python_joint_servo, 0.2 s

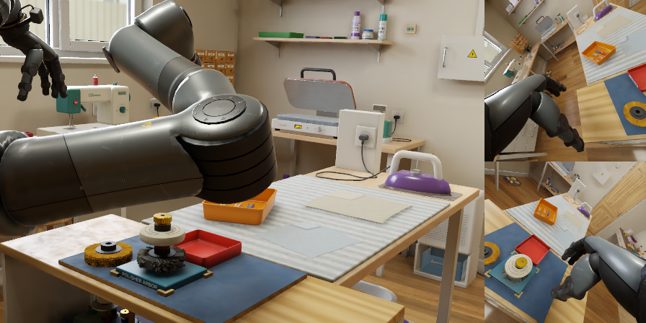R joints 50 95 -23 126 80 -88 62, 527 -310 1129, -1 1 -100, 97 -26 -2, 59, tips 17 7 124, 27 83 125, 6 83 125, -13 40 67. L joints 90 51 -50 99 69 -98 62, 616 73 1192, 0 0 -100, -100 0 0, 96, tips 17 13 122, 29 -106 123, 6 -107 125, -18 -107 121. Torso joints 591. Camera -351 -669 1291, 94 29 -19, 30 -95 4
right.servo_j([0.878, 1.656, -0.403, 2.203, 1.400, -1.530, 1.088])
right.gripper.move(0.059)
right.move_thumb(0.017, 0.007, 0.124)
right.move_index(0.027, 0.083, 0.125)
right.move_middle(0.006, 0.083, 0.125)
right.move_ring(-0.013, 0.040, 0.067)
left.servo_j([1.567, 0.892, -0.870, 1.734, 1.208, -1.713, 1.080])
left.gripper.move(0.096)
left.move_thumb(0.017, 0.013, 0.122)
left.move_index(0.029, -0.106, 0.123)
left.move_middle(0.006, -0.107, 0.125)
left.move_ring(-0.018, -0.107, 0.121)
torso.move(0.591)

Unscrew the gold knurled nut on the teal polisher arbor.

right.servo_j([1.011, 1.441, -0.575, 2.184, 1.199, -1.717, 1.305])
right.gripper.move(0.050)
right.move_thumb(0.017, 0.012, 0.124)
right.move_index(0.027, 0.079, 0.125)
right.move_middle(0.006, 0.080, 0.125)
left.servo_j([1.566, 0.893, -0.869, 1.736, 1.209, -1.714, 1.080])
